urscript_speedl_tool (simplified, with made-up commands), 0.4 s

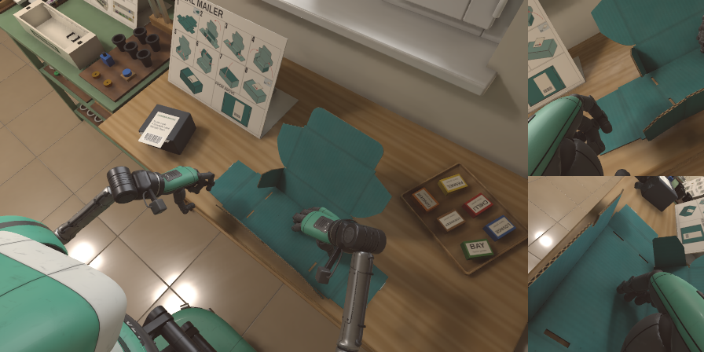R 44 855 310, 1 100 5, -74 -2 67, 96, tips 16 -10 123, 21 106 124, 4 104 125, -13 107 122, -28 104 102. L -239 817 421, 24 96 -10, -68 10 -73, 29, tips 17 -17 107, 16 -77 108, 6 -44 75, -10 -40 66, -21 -39 60. Base. Camera 870, -8 86 51, 100 9 0

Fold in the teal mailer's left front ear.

right: speedl(in_tool([0.000, 0.000, 0.000, 0.00, 0.00, 0.00]), a=5)
right: rq_move(0)
right: set_thumb([0.000, -0.005, 0.001])
right: set_index([0.000, 0.000, 0.000])
right: set_middle([0.000, 0.004, 0.000])
right: set_ring([0.000, 0.000, 0.000])
right: set_little([0.000, 0.000, 0.000])
left: speedl(in_tool([-0.003, 0.028, 0.002, -0.03, 0.00, -0.01]), a=5)
left: rq_move(177)
left: set_thumb([0.000, 0.000, 0.000])
left: set_index([0.000, 0.000, 0.000])
left: set_middle([0.000, 0.000, 0.000])
left: set_ring([0.000, 0.000, 0.000])
left: set_little([0.000, 0.000, 0.000])
set_base([0.000, 0.000, 0.000])
